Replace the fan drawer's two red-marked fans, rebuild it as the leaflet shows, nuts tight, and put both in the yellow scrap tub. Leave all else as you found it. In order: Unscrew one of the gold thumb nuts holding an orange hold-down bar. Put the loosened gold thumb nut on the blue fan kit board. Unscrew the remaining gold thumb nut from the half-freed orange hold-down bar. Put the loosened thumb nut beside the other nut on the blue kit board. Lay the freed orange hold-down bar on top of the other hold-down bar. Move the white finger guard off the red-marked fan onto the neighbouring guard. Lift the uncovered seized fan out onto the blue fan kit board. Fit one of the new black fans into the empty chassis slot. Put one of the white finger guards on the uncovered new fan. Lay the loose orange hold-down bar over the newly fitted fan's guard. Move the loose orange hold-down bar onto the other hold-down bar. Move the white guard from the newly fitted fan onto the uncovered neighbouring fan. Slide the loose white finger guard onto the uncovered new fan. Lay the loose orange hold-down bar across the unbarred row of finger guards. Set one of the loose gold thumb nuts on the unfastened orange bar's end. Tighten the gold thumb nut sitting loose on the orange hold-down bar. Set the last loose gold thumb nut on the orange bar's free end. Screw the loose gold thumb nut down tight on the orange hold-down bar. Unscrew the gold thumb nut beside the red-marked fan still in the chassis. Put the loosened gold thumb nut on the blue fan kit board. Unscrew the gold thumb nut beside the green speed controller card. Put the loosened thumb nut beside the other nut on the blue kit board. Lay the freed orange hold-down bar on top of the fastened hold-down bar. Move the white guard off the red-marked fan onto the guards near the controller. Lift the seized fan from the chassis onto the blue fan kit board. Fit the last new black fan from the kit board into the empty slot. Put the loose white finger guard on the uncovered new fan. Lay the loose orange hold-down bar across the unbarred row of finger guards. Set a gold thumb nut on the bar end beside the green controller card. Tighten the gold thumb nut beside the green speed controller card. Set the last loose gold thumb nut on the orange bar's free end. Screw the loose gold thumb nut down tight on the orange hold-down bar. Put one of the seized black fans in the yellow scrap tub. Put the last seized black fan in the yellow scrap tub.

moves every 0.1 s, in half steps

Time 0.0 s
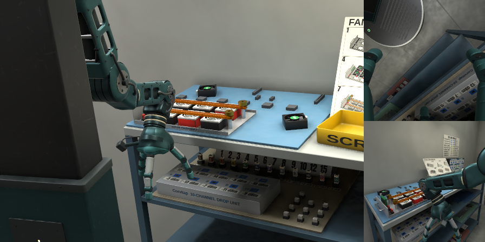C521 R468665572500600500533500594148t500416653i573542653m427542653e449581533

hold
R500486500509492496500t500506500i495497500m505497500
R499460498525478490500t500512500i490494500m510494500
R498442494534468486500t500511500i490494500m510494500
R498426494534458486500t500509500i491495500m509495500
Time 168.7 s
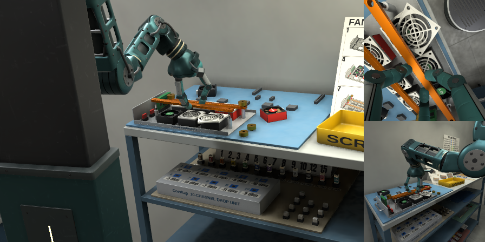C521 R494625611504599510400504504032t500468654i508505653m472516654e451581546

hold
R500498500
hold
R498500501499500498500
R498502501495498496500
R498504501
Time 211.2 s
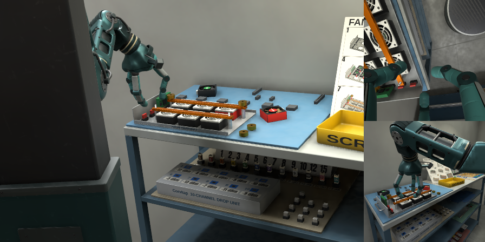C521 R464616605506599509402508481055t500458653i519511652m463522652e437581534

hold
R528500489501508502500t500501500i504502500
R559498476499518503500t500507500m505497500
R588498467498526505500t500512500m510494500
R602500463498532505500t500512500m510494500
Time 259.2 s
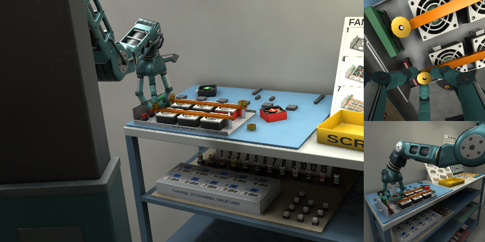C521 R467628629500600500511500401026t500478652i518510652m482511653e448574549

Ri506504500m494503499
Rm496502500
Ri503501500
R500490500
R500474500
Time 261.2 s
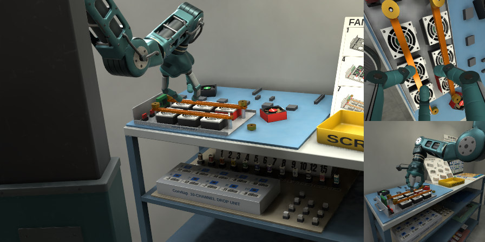C521 R494619614521591535593471521036t500474652i523513653m477513653e461571547

R537502474519430445500
R539502480502434447500
R539502480489438451500
R537500481479440454500
R537500479472440457500
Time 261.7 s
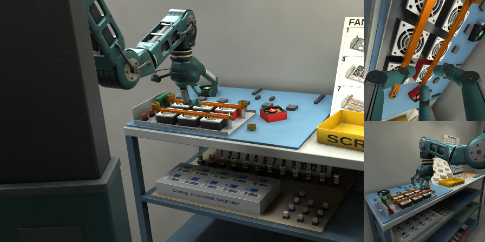C521 R504619608533581548546442567036t500474652i523513653m477513653e455576540

R539500480463438463500
R539500480456438470500
R542498481450436484500
R543498483443432497500
R541498483444436510500
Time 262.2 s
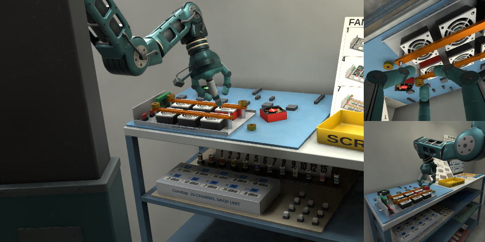C521 R514619603525591532493469595036t500474652i523513653m477513652e461571548

R533498486450444520500
R528498489455452527500
R526498489459452525500
R530500484473442513500
R535500479491432504500
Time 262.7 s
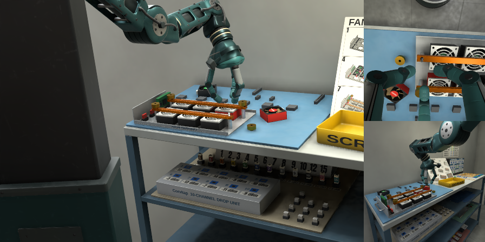C521 R522619599500600501449499586036t500474652i523513653m477513652e473556561

R535502475500426500500
R537500474502424499500
R537504474500424500500
R537510479499428498500
R532524483501440497500
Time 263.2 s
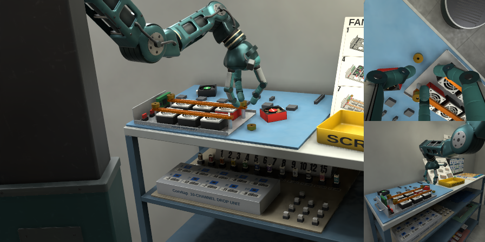C521 R531620593499600500407499536036t500474652i523513653m477513652e471565551

R524536486502454499500
R513544490500472500500
R505546496500484500500
R502542499
R500532500
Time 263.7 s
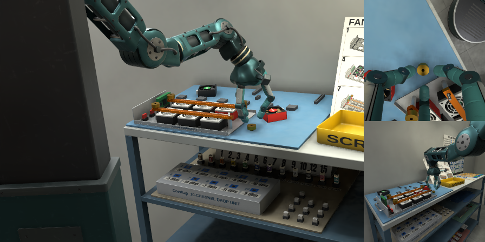C521 R535631591499600500401499511036t500474652i523513653m477513652e471567547

R500518500
hold
hold
hold
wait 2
R502510504
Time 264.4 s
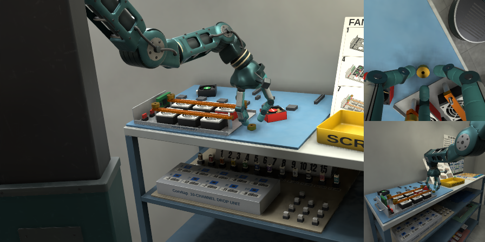C521 R535633591499600500401499512036t500474652i523513653m477513652e471567547

R502520506499498498500
R502524504
R501522502
R500514500
hold
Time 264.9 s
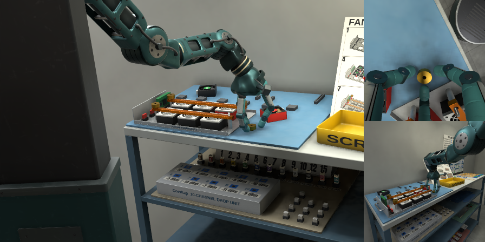C521 R535638591500600500401500511036t500474652i523513653m477513652e472566548

hold
hold
R500500500t500502500i497498500m502499500
Rt500504500i495497500m504497500
Rt500504500
Rt500504500i495497499m504497500
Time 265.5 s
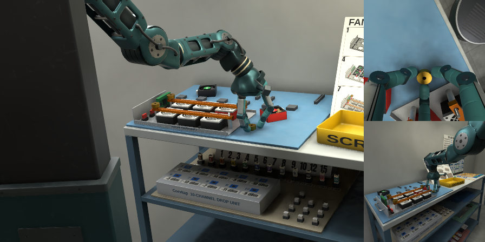C521 R535638591500600500401500511029t500477652i519511653m480512653e472566548

Rt500504501i495497500m505497500
Rt500504500i495497500
Rt500501500i499500500m505497500
Rt500504498i495497497m504498498
Rt500509496i489494494m510494494
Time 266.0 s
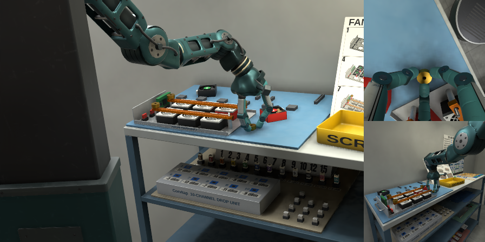C521 R535638591500600500401500511022t500480653i517510653m484509653e472566548

Rt500512494i484491491m514492491
Rt500509496i488493494m511493494
hold
hold
hold
R500494500
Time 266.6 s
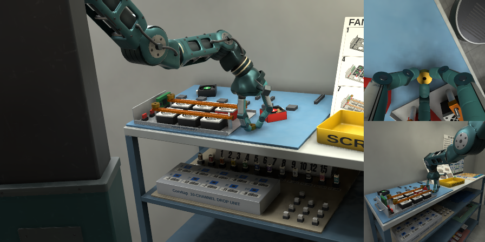C521 R535638591500600500401500511020t500481652i516509652m485509652e472566548

R500472500
R498448501500498500500
R492434501500488500500
R478434505500474500500
R455450512501442502500t500510496i486492493m512493494
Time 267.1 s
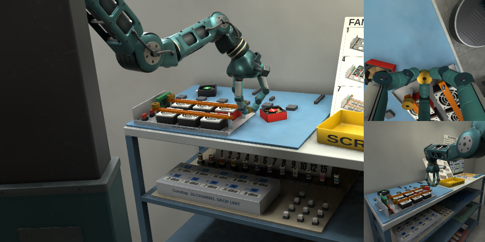C521 R534626592501600500400501502020t500481652i516509652m485509652e469569545

R437470515501416502500t500511495i485491491m514492492
R439490514500418500500t500512494i483490490m516491491
R454504510500438500500
R476510505500466500500
R493508503t500512495
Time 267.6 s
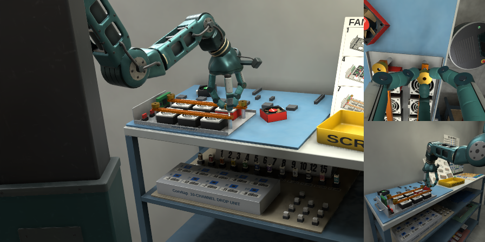C521 R521623595501600500415500447019t500482652i515509652m485509652e461575538

Rt500510496i486491492m513493493
R500500500501500502500m513493493
hold
hold
R499500498
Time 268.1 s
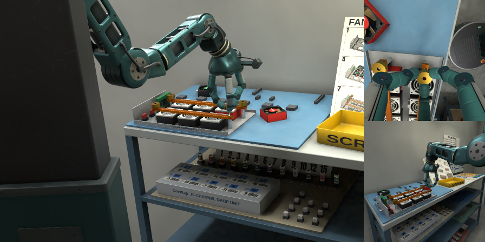C521 R521623595500600500416500446020t500481652i515509652m485509652e461575538

R499502498
R500506500
R500510500
R500512500
R500512500
